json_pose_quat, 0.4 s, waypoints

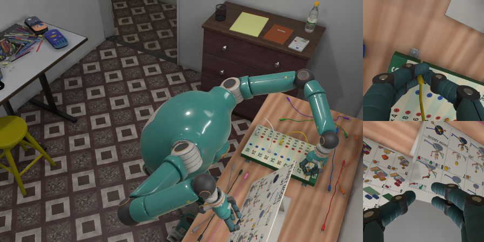R 368 -398 1080, 46 21 -87, -49 87 -5, 22, tips 0 -20 145, 12 19 147, -12 19 147. L 534 108 864, -13 0 -99, -93 -34 12, 0, tips 0 7 144, 12 -1 143, -12 -13 148. Base. Camera 491 -1016 2193, -33 61 -72, 88 48 0
{"right": {"position": [0.368, -0.398, 1.080], "rotation": [0.256, -0.251, 0.932, 0.042], "gripper": 0.022, "thumb": [0.000, -0.020, 0.145], "index": [0.012, 0.019, 0.147], "middle": [-0.012, 0.019, 0.147]}, "left": {"position": [0.534, 0.108, 0.864], "rotation": [0.038, 0.816, -0.574, -0.052], "gripper": 0.000, "thumb": [0.000, 0.007, 0.144], "index": [0.012, -0.001, 0.143], "middle": [-0.012, -0.013, 0.148]}, "base": [0.000, 0.000, 0.000]}

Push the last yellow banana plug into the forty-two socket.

{"right": {"position": [0.369, -0.398, 1.080], "rotation": [0.256, -0.252, 0.932, 0.042], "thumb": [0.000, -0.020, 0.146]}, "left": {"position": [0.464, 0.165, 0.856], "rotation": [-0.082, 0.826, -0.452, -0.326], "thumb": [0.000, -0.012, 0.133], "index": [0.012, 0.009, 0.137], "middle": [-0.012, 0.011, 0.137]}}
